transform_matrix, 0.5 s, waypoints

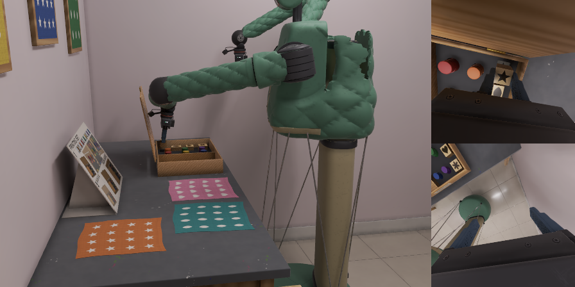R 321 -586 393, 0 0 -100, 0 -100 0, 110. L 714 -315 83, 17 4 -98, 24 -97 0, 33. Base. Camera 223 1929 635, 9 -97 -24, -100 -9 -1
right matrix: 1.000 -0.001 -0.001 0.321 -0.001 -1.000 0.002 -0.586 -0.001 -0.002 -1.000 0.393; gripper: 0.110
left matrix: 0.957 0.239 0.167 0.714 0.235 -0.971 0.043 -0.315 0.173 -0.002 -0.985 0.083; gripper: 0.033
base: 0.000 0.000 0.000

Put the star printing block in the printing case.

right matrix: 1.000 0.000 0.000 0.322 0.000 -1.000 0.001 -0.586 0.000 -0.001 -1.000 0.393
left matrix: 0.957 0.239 0.167 0.715 0.235 -0.971 0.043 -0.315 0.173 -0.002 -0.985 0.073; gripper: 0.023
